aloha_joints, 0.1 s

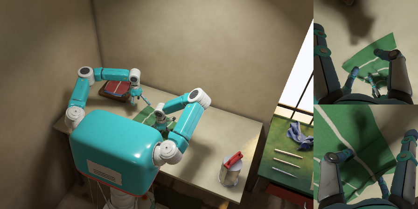R joints 112 34 -115 115 -82 49 93, 366 -89 13, -1 -1 -100, -100 0 1, 76, tips 0 -46 124, 93 0 111, 0 44 123, -94 0 110. L joints 90 46 -72 98 -86 90 70, 471 135 119, 0 0 -100, 100 0 0, 51, tips 0 32 123, 96 0 109, 0 -32 123, -96 0 109. Torso joints 335. Base. Camera -716 -554 1460, 64 29 -71, 41 -91 0
[1.567, 0.804, -1.265, 1.705, -1.494, 1.570, 1.224, 0.40, 0.000, 0.032, 0.123, 0.096, 0.000, 0.109, 0.000, -0.032, 0.123, -0.096, 0.000, 0.109, 1.963, 0.596, -2.009, 1.999, -1.427, 0.853, 1.625, 0.61, 0.000, -0.046, 0.124, 0.093, 0.000, 0.111, 0.000, 0.044, 0.123, -0.094, 0.000, 0.110, 0.335, 0.000, 0.000, 0.000]

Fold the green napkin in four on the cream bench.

[1.567, 0.804, -1.264, 1.706, -1.494, 1.571, 1.225, 0.40, 0.000, 0.032, 0.123, 0.095, 0.000, 0.109, 0.000, -0.032, 0.123, -0.096, 0.000, 0.109, 1.964, 0.591, -2.014, 2.010, -1.444, 0.847, 1.649, 0.38, 0.000, -0.034, 0.122, 0.087, 0.000, 0.116, 0.000, 0.028, 0.120, -0.089, 0.000, 0.114, 0.335, 0.000, 0.000, 0.000]
